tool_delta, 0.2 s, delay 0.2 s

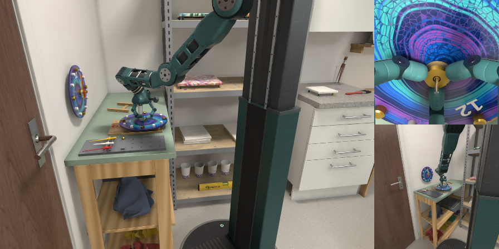R -222 433 1131, 1 100 0, -87 1 -49, 23, tips 0 -20 136, 17 10 137, -17 10 137. Base. Camera 1330, 0 38 93, 100 0 0

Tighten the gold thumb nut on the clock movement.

R500500500500500500507t500496500i503502500m497502499 B500500500
